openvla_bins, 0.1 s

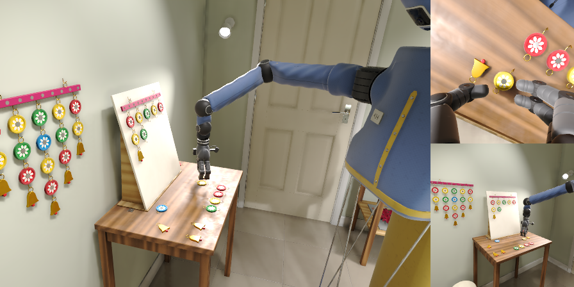R -71 169 1471, -5 94 34, 24 34 -91, 47, tips 0 -36 159, 15 34 160, -15 34 160. Base. Camera 720, 6 -94 -35

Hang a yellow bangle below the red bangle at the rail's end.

128 130 129 128 128 128 78 128 128 128 128 128 128 128 128 128 128 128 128
